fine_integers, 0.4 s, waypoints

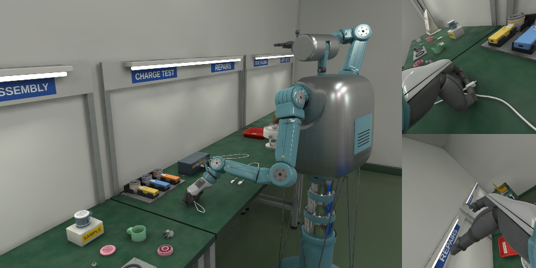R 465 -280 682, 99 15 4, 15 -99 0, 96, tips 15 -12 123, 21 106 124, 4 106 125. L 342 536 -5, 35 0 -94, 0 -100 0, 0, tips 19 -36 106, 19 -55 107, 7 -44 66. Base. Camera -622 1307 656, 73 -63 -26, -66 -75 -2
46544,-28019,68194,-21025,-1538,-21827,9600,1502,-1202,12307,2122,10563,12425,404,10632,12533,34155,53626,-479,30920,38,5524,0,1884,-3572,10554,1910,-5474,10656,650,-4368,6637,0,0,0

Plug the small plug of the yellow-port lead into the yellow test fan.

46531,-28029,68204,-21023,-1536,-21829,9600,1500,-1198,12308,2123,10560,12426,403,10630,12534,34195,52569,-199,30917,26,5558,1145,1784,-2872,10654,1778,-6607,10790,653,-4344,7462,-1,1,-1
